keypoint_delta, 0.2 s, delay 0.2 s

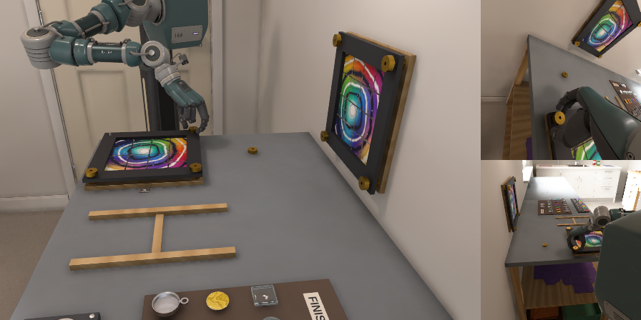R -132 405 999, 0 100 0, 87 0 -49, 36, tips 15 22 124, 24 73 125, 6 73 125, -10 41 62, -22 40 57. Base. Camera 452, 1 46 89, 100 -2 0

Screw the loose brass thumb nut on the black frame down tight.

R499499499493500463506501534t500499501i500500500m500500500r500500503l500500502 B500500500
